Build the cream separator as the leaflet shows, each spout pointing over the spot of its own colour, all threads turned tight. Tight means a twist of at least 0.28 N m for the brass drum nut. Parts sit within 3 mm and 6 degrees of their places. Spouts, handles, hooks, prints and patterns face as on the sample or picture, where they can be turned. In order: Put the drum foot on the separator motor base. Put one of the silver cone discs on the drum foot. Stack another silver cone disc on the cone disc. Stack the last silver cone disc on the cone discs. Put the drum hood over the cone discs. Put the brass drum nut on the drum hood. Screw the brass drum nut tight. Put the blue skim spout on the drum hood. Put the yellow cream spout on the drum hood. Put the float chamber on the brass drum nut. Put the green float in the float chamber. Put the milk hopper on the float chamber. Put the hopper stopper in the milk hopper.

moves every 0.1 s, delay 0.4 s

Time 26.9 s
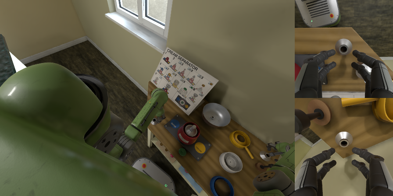C556 R689688278534594505486500599042t518471647i518529647m482529647r482471647e600614239 L516692340500600500438500578042t518529646i518471647m482472647r482529647e471633277

L499502499t500489500i500512500m500512500r500488500
L499501499t500489500i500512500m500512500r500488500
Lt500499500i500504499m500503499r500497499
Lt500495498i500510496m500507497r500493497
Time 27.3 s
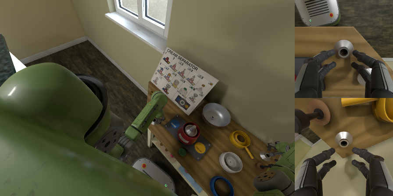C556 R689688277534594505486500599042t518471647i518529647m482529647r482471647e600614239 L515698340500600500437500578041t518529646i518471647m482472647r482528647e471634277

Lt500489495i500518492m500513493r500487493
Lt500486494i500519492m500515493r500485493
Lt500484494i500520492m500513495r500487495
L499499500m500507498r500493498
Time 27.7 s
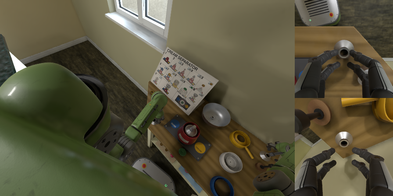C556 R689688278534594505486500599042t518471647i518529647m482529647r482471647e600614239 L516699340500600500437500578026t518521647i518479648m482483647r482517647e471634277

L501489499
L505478497t500486495
L516468492
L526465486
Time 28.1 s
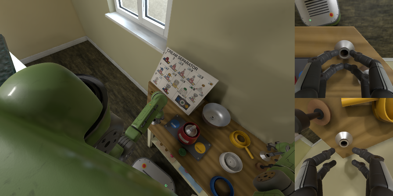C556 R689688278534594505486500599042t518471647i518529647m482529647r482471647e600614239 L516699340500600500437500578024t518520646i518480646m482494641r482506641e471634277

L533463483
L535463483
L535463483
L535463482
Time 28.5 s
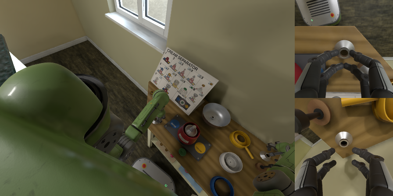C556 R689688277534594505486500599042t518471647i518529647m482529647r482471647e600614239 L518691338500600500437500578024t518520646i518480646m482494642r482506642e471632277

L535463482
L535463483
L534463483
L534463483
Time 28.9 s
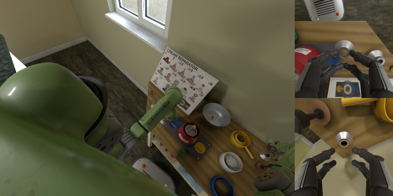C556 R689688278534594505486500599042t518471647i518529647m482529647r482471647e600614240 L532676331500600501437499578024t518520646i518480646m482494642r482506642e476626280

L535466482
L535472482
L536482482
L534492483
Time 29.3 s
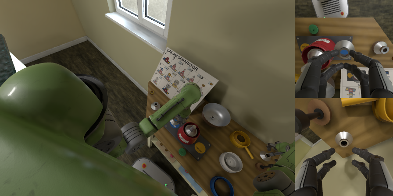C556 R689688277534594505486500599042t518471647i518529647m482529647r482471647e600614239 L547661324500600501437499578024t518520646i518480646m482494642r482506642e485618283

L526502486
L515508491
L506507496
hold
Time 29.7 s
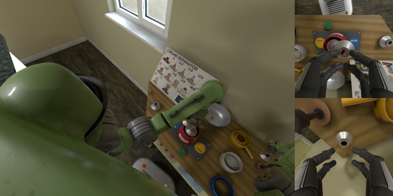C556 R689688277534594505486500599042t518471647i518529647m482529647r482471647e600614239 L562650317499600500437499578024t518520646i518480646m482494642r482506642e495609285

hold
hold
hold
L498504499500500499500
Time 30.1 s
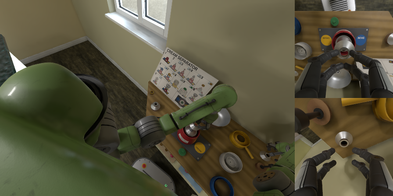C556 R688689278534594505486500599042t518471647i518529647m482529647r482471647e599614239 L570652313499600500437499578024t518520646i518480646m482494642r482506642e500608285

L497509498500500498500
L497514499
L497518500
L498519500
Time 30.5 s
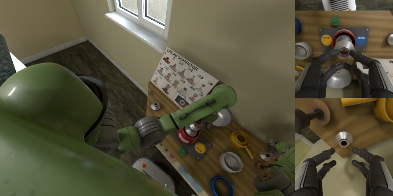C556 R689688277534594505486500599042t518471647i518529647m482529647r482471647e600614239 L570652313500600500437500578024t518520646i518480646m482494642r482506642e501608285

L499520499
L499520499500500499500
L499519500
L498515500
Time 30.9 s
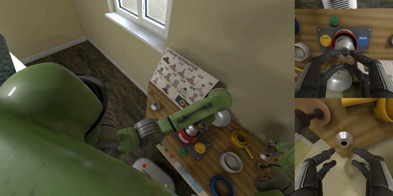C556 R689688278534594505486500599042t518471647i518529647m482529647r482471647e600614239 L570657313501600500437501578024t518520646i518480646m482494642r482506642e499612284

L498510500
hold
hold
hold
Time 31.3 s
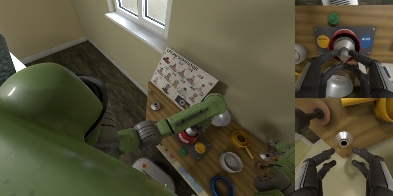C556 R689688277534594505486500599042t518471647i518529647m482529647r482471647e600614239 L570667312502600500437501578024t518520646i518480646m482494642r482506642e498616284

R499506500 L499500499t500493498i500510497m500503499r500497499
R500513500 Lt499500500i500501500m500501500r500499500
R499516500 L499500500t500501500i500499500m500499500r500501500
R499514500 L499499500t500501500i500498500m500498500r500502500
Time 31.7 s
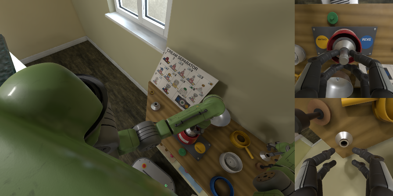C556 R689688277534594505486500599042t518471647i518529647m482529647r482471647e600614239 L570669312502600500437501578024t518520646i518480646m482494642r482506642e497618284

R498511499 Lt501502500i500498500m500498500r500502500
R498507499t500503500i500497500m500497500r500503500 L498498500t500503500i500498500m500497500r500503500
R498504499t500509500i500491500m500491500r500509500 L498497500t500509500i500492500m500485502r500515502
Rt500513500i500488500m500488500r500512500 L499496500t500506500i500494500m500483503r500517503
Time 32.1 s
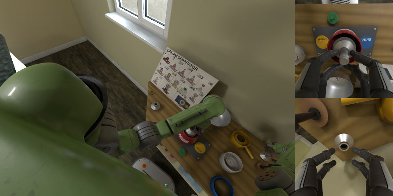C556 R689694278533594505486500599042t518471647i518529647m482529647r482471647e601614240 L570669312502600500437501578027t518522646i518478647m482493643r482507643e497618284

R499499500t500512500i500488500m500488500r500512500 L499493499t500503500m500484503r500516503
Rt500503499i500496499m500496499r500504499 L499490500m500490502
R498500500t500505497i500491496m500495497r500505497 L498492500r500505501
Lr500503501
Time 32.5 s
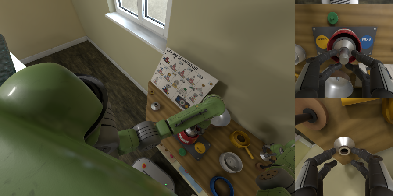C556 R689697277533594505486500599036t518474647i518526647m482526647r482474647e602614241 L570668312502600500437501578034t518526647i518476647m482489643r482512643e497618284

Rt500510497i500486496m500493498r500507498
R498500499i500487497 Lm500499500
R498498499 L499497500
R495487500 L497486502
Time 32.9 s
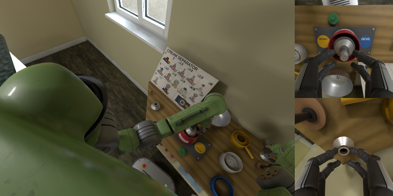C556 R689697278534594505486500599026t518479647i518522647m482515645r482485645e603613241 L570666312502600500437501578041t518529647i518471647m482472646r482527646e498616284

R491473501500499499500 L494473506
R482459505500497499500t500510497i500485495m500498499r500502499 L487470513500499500500
R470454507500495500500t500511497i500483495m500496499r500504499 L479475520t500503500i500497500m500497500r500503500
R460458510500493500500t500512496i500482494m500495498r500505498 L469487530500498501500t500505500i500495500m500495500r500505500
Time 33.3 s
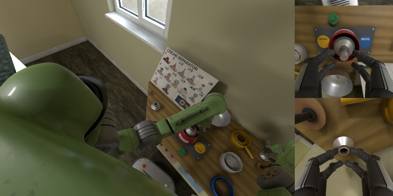C556 R689697278534594505486500599025t518480647i518521647m482510644r482490644e603613241 L570665312502600500437501578041t518529647i518471647m482472646r482529647e498616284

R455467512500491500500i500481493m500495498r500505498 L463500538500497501500i500496500
R450476514499490500500t500514495i500480492m500495498r500505498 L461512542500497501500
R447481516499489501500i500478492m500494498r500506498 L463520542500498500500
R444484516500489501500t500515494i500477491m500493497r500507497 L463523540500498501500
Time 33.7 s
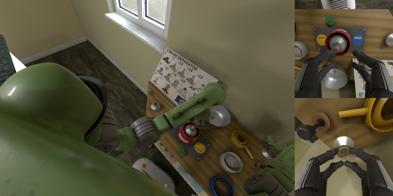C556 R680681280534594507481499598024t518481647i518521647m482507643r482492643e593618238 L564654319502600500436501577044t518530647i518470647m482470646r482530647e496611285

R444483516500489500500t500516493i500476490m500492496r500508496 L463523540501497501500
R444483516500489500500 L463523540501497500500
R444483516500489501500 L463523539501498500500
R444484516500489501500 L462524539501498501500
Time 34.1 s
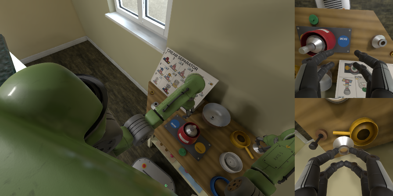C556 R661672286533594511467500595023t518481647i518521647m482506643r482494643e579623234 L549660336502600499433502575050t518533647i518467647m482467646r482533647e490614289

R445484516500489501500 L463523540501497501500
R445484516499489501500 L466522538
R445484515499489501500 L469521534501498500500
R444484515500488500500 L477520524
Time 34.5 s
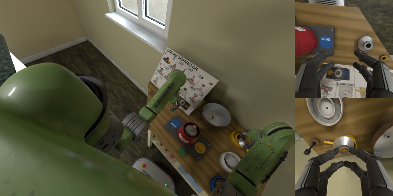C556 R638665292531594517454500589023t518481647i518521647m482506642r482494642e567626230 L535669352501600499431501572050t518534647i518467647m482467646r482533647e486619293

R444484515500488500500 L486518515502499500500
R444483515500489501500 L494511506
R445483515500489501500e489491498 Le501506501
R445484516500489501500
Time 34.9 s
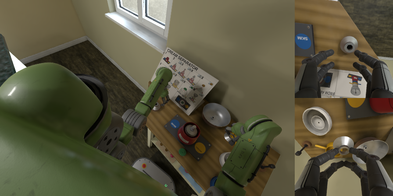C556 R616659299528594520441500580023t518481647i518521647m482506642r482494642e558626227 L521679367500600499429501570050t518534647i518467647m482467646r482533647e484622299

R445485516500489501500
R447488515500489501500
R452493513500490500500
R464501509500492500500
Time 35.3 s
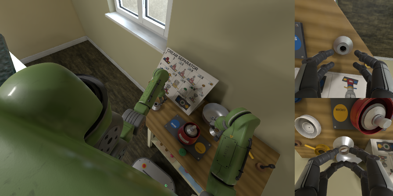C556 R594652305525594524429501570023t518481647i518521647m482506642r482494642e552624225 L519683370500600500428500570050t518534647i518467647m482467646r482533647e483625301

R478507505501495501500
R490507502
hold
hold
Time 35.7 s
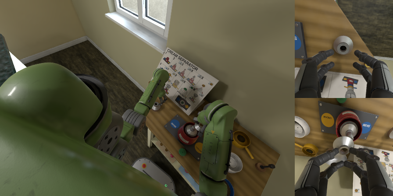C556 R573648312521594527420501559023t518481647i518521647m482506642r482494642e549622225 L519683370500600500428500570050t518534647i518467647m482467646r482533647e483625301

hold
hold
hold
R501500498 L501499499
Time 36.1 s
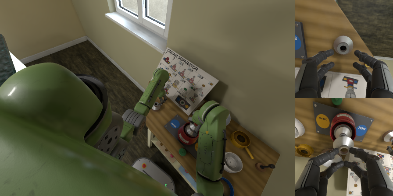C556 R569651313520594529418500557023t518481647i518521647m482506642r482494642e548624225 L519683370500600500428500570050t518534647i518467647m482467646r482533647e483625301

hold
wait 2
R501504498500500502500
R502509498501500504500
R502517498
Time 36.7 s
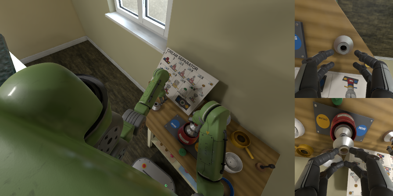C556 R569651313519594529418500557023t518481647i518521647m482506642r482494642e548624225 L519683370500600500428500570050t518534647i518467647m482467646r482533647e483625301

R501522498
R500525499
R500524499
R499519499
R500512499
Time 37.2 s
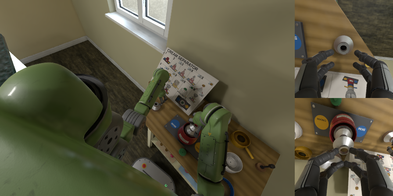C556 R570655313516594529418496557023t518481647i518521647m482506642r482494642e548625224 L519683370500600500428500570050t518534647i518467647m482467646r482533647e483625301

R500505499
R500502498
hold
hold
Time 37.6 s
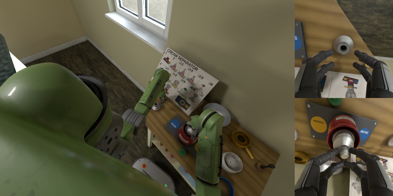C556 R570664312516594529418496557023t518481647i518521647m482506642r482494642e548629222 L519683370500600500428500570050t518534647i518467647m482467646r482533647e483625301

Rt500512496i500481493m500494497r500506497 L500506498
R500501499t500504499i500493498m500498499r500502499 L501513497499499500500
Rt500499500i500501500m500501500r500499500 L501517497
R500500499t500499500i500501500m500501500r500499500 L500515499
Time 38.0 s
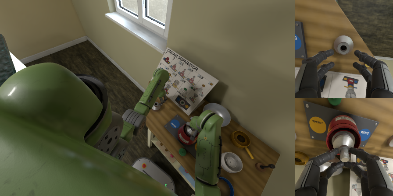C556 R570666313516594529418496557023t518481647i518521647m482506642r482494642e548630221 L519683370500600500428500570050t518534647i518467647m482467646r482533647e483625301

R500499499t500498500i500502500m500502500r500498500 L499512499
R500498499t500498500i500502500m500502500r500498500 L500508500501500500500t500497500i500503500m500502500r500497500
R500498499t500494500i500505500m500508501r500492501 L500505499t500492500i500509500m500508500r500491500
R500496499t500491500i500508500m500517503r500483503 Lt500488500i500512500m500511500r500488500
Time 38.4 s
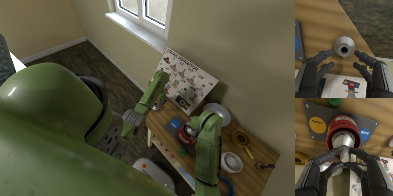C556 R570666313516594529418496557025t518480647i518521647m482507643r482493643e548630221 L520687369500600499428501569050t518534647i518467647m482467646r482533647e484626301

R500493499t500494499i500506499m500517503r500483503 L500500498t500488500i500512500m500511500r500488500
R500490499i500502499m500514502r500487502 L500500499t500489500i500511500m500511500r500489500
R499492499m500508501r500493501 Lt500496498i500507497m500503499r500496498
Rr500496501 L499501499t500491496i500517493m500510496r500490495
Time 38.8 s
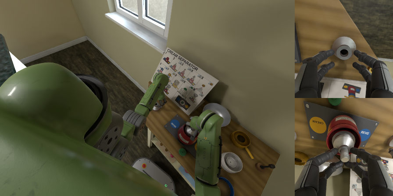C556 R570666312516594529418496557031t518477647i518524647m482510643r482490643e548630221 L519692369500600500428500569045t518531647i518470647m482469646r482531647e483627301

Lt500485493i500527488m500516492r500483491
Lt500482493m500517492r500483492
R501498498500501500500 L500498499t500480493i500527490m500513495r500487495
R503489496500504500500 L503488498m500507498r500494498
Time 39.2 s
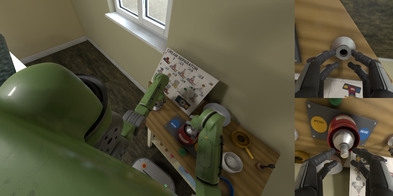C556 R570663313516594530418496557042t518471646i518529647m482527646r482474646e548629222 L520692370500600500428500569033t518524648i518474648m482481646r482518646e483627301

R507480493500508500500 L508477496
R511478488500513500500 L520471491r500494498
R515482484500517500500t500497500i500503500m500504500r500496500 L532470485
R516488482499519500500t500491500i500509500m500509500r500491500 L539469480
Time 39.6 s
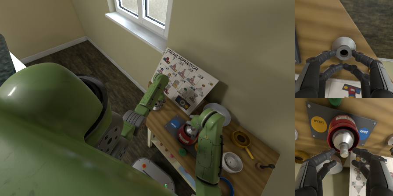C556 R570662312516594529418496557042t518471646i518529647m482528646r482472647e548629222 L519692369500600500428500569031t518524646i518476646m482493640r482505640e483627301

R517492482499519500500t500486500i500514500m500514500r500486500 L541468477
R516496482499520500500t500483500i500517500m500517500r500483500 L540468475
R515499482499520500500t500482500i500518500m500519500r500481500 L537468473
R513500482499519501500t500482500i500519500m500519500r500481500e500495496 L535468471e509489498
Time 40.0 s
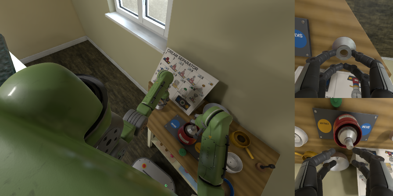C556 R574655308521594526429496570043t518471646i518529647m482529646r482471647e548626222 L527682366500600500428500569031t518523646i518476646m482493641r482505641e486624300

R513501482499519501500t500484500i500519500m500519500r500481500e500496497 L533468469e516485495
R513505481499520500500t500488500e500499496 L532467467e510490498
R513509481499520500500 L530467464
R512511480499519500500 L527468463
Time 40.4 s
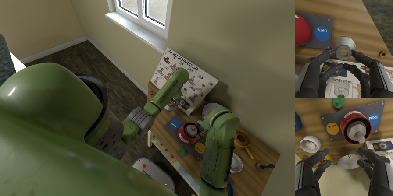C556 R581653301527595519451497587078t518452646i518547647m482547646r482453647e548625221 L543669356500600500428500569031t518523646i518476646m482493641r482505641e492618299

R511510481500519500500 L525468461
R511511481500519500500 L522471459
R510512481500519501500 L520475458
R509512480499520501500 L517483457
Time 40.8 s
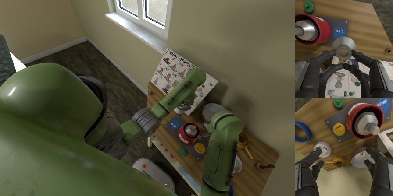C556 R587656293530595510477497597114t518435646i518565647m482565647r482435647e548626219 L556657343500600500428500569031t518523646i518476646m482493641r482505641e498614296

R509511480499520501500e500503499 L514492459e502487485
R509511480500519500500e499503495 L509502468e501496489
R508511480500519500500 L505508481e500503494
R507512479500519501500 L501508491
